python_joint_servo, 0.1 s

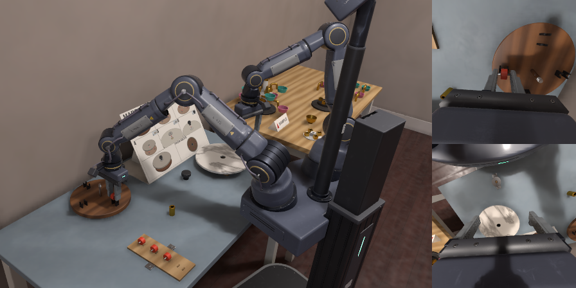R joints -48 29 4 106 -16 62 61, 304 52 250, 0 0 -100, 0 100 0, 110. L joints 13 51 -44 73 23 53 50, 467 533 67, 0 0 -100, 97 23 0, 27. Torso joints 529. Base. Camera -586 1054 963, 63 -60 -50, -66 -75 7
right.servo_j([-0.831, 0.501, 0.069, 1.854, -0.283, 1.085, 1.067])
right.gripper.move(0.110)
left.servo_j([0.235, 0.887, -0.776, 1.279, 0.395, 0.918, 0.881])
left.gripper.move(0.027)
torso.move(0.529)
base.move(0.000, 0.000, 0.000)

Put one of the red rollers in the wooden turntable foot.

left.servo_j([0.236, 0.897, -0.773, 1.276, 0.392, 0.921, 0.879])
left.gripper.move(0.000)
